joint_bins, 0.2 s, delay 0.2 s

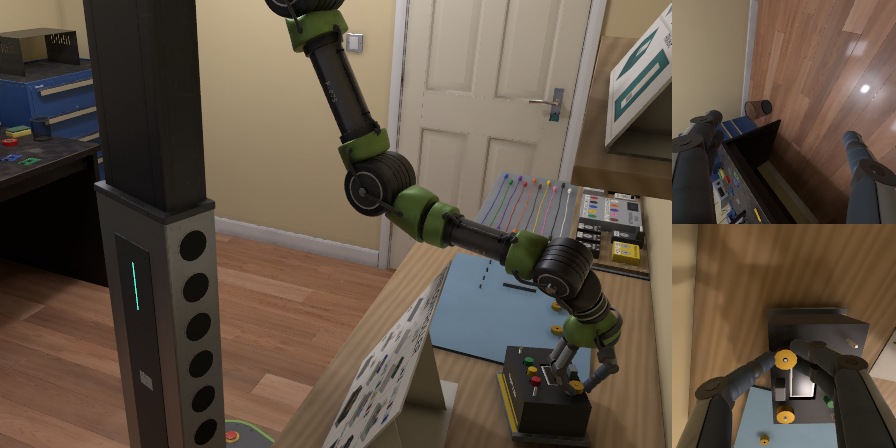R joints 84 23 64 27 -57 134, 179 -787 950, 0 1 -100, -67 74 1, 16, tips 0 -17 144, 12 15 146, -12 17 146. L joints 81 -1 88 0 -83 -46, 216 646 918, 54 41 -74, -62 -40 -67, 126, tips 0 75 145, 12 -74 147, -12 -74 147. Torso joints 822. Base. Camera -751 -1027 1620, 69 59 -41, 66 -75 3

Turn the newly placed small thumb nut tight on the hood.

128 127 129 128 129 128 2 128 128 128 128 128 128 128 128 128 128 128 128 128 128 128 255 128 128 128 128 128 128 128 128 128 128 128 128 128
